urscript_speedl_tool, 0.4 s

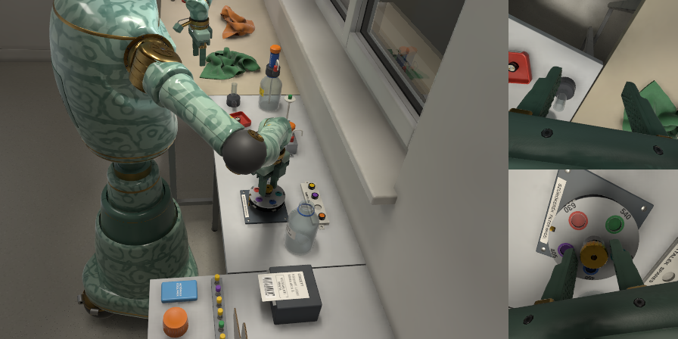R 116 923 974, 1 100 1, 70 -1 71, 38. L -140 808 1530, 0 100 1, -38 -1 92, 70. Camera 1004, 5 66 75, 100 -8 0

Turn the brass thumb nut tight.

speedl(in_tool([0.002, -0.001, 0.002, 0.02, -0.01, -2.09]), a=5) # right
rq_move(166) # right
speedl(in_tool([0.000, 0.000, 0.000, 0.00, 0.00, 0.00]), a=5) # left
rq_move(92) # left
